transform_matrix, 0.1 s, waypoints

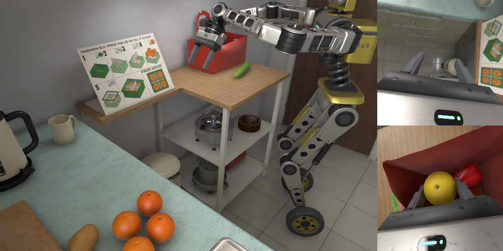R 629 -240 150, 28 47 -84, 86 -51 0, 68. L 601 360 279, 34 42 -84, 78 -62 0, 75. Base. Camera 422 1410 632, 17 -84 -51, -98 -20 0
right matrix: 0.424 0.862 0.277 0.629 0.722 -0.507 0.472 -0.240 0.547 0.000 -0.837 0.150; gripper: 0.068
left matrix: 0.523 0.781 0.341 0.601 0.656 -0.625 0.424 0.360 0.544 0.002 -0.839 0.279; gripper: 0.075
base: 0.000 0.000 0.000

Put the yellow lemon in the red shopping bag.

right matrix: 0.367 0.898 0.241 0.628 0.744 -0.439 0.503 -0.235 0.558 -0.005 -0.830 0.109; gripper: 0.060
left matrix: 0.523 0.782 0.340 0.601 0.656 -0.624 0.425 0.359 0.544 0.001 -0.839 0.279
